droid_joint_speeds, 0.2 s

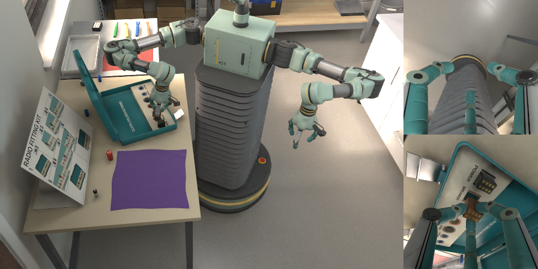R joints 81 50 -82 135 -144 134 -104, 352 -250 76, -1 -19 -98, 75 -65 12, 20, tips 0 -16 146, 16 9 146, -16 10 146. L joints 109 78 -94 124 -121 123 -1, 354 386 173, 0 0 -100, 100 -10 0, 64, tips 0 40 147, 35 -20 147, -34 -20 147. Torso joints 301. Base. Camera 1424 418 1259, -63 -26 -73, -40 92 2

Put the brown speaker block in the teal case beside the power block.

[-0.05, 0.00, -0.03, -0.01, -0.05, -0.05, 0.02, 0.96, 0.000, 0.000, 0.000, 0.000, 0.000, 0.000, 0.000, 0.000, 0.000, 0.00, 0.00, 0.00, 0.00, 0.00, 0.00, 0.00, 0.55, 0.000, 0.000, 0.000, 0.000, 0.000, 0.000, 0.000, 0.000, 0.000, 0.000, 0.000, 0.000, 0.00]
